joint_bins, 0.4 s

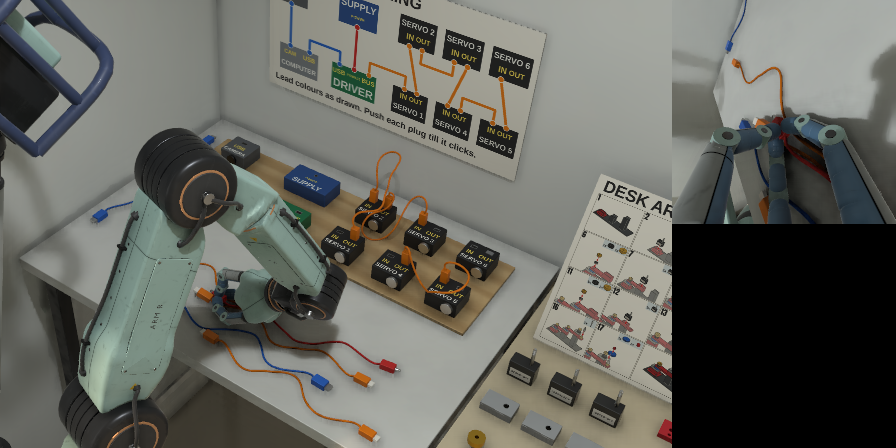R joints 21 5 133 61 70 27, 323 85 9, 5 80 -59, -1 -59 -80, 9, tips 0 -13 143, 13 -3 144, -10 -5 143. Torso joints 56. Base. Camera -564 -673 1152, 66 40 -64, 56 -83 5

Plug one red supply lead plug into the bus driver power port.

128 128 128 128 128 128 59 128 101 138 128 128 128 128 128 128 128 128 128 128
